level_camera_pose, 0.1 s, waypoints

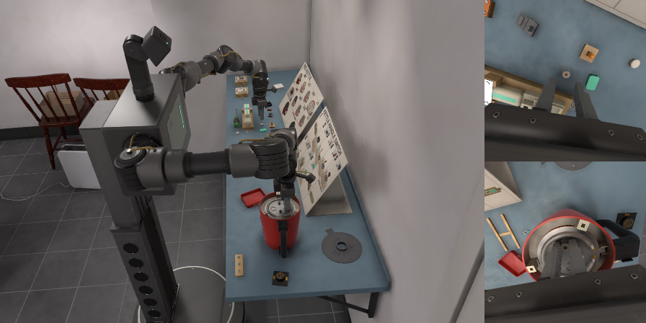R 84 1040 1090, 0 100 0, 3 0 -100, 14. L 16 1157 1912, 0 100 0, 20 0 -98, 30. Base. Camera 1219, -5 61 79, 100 7 0
R521760523500600500503500400014 L504789728500600500520500402030 B500500500

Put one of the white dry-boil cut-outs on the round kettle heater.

R521760522500600500504500400028
